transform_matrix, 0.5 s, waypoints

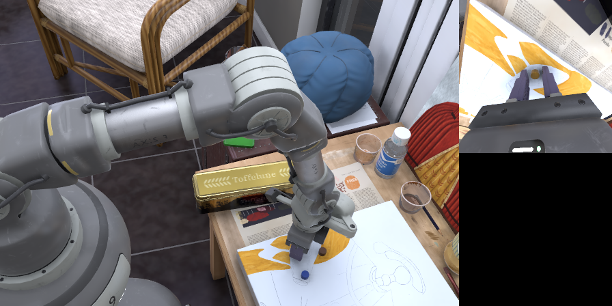R 397 340 53, 0 0 -100, 0 100 0, 29. Camera 466 -187 1021, -27 56 -78, 89 46 2
matrix: -1.000 -0.001 -0.002 0.397 -0.001 1.000 -0.001 0.340 0.002 -0.001 -1.000 0.053; gripper: 0.029

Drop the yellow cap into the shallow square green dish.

matrix: -1.000 0.000 -0.001 0.397 0.000 1.000 0.000 0.340 0.001 0.000 -1.000 0.065; gripper: 0.010
